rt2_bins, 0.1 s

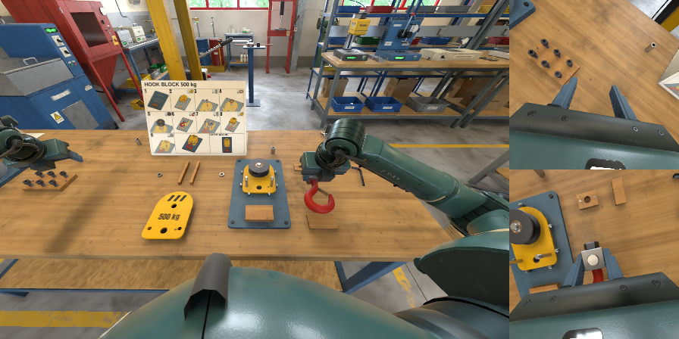R 434 -263 956, 37 -8 -92, -20 -98 0, 34. L 635 504 977, 60 20 -77, 29 -96 -3, 60. Base. Head -11 44. Camera 110 -17 1336, 71 -14 -69, -19 -98 0

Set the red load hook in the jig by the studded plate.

0 133 144 131 128 128 128 211 128 128 128 128 128 128 116 128 128 128 128 128
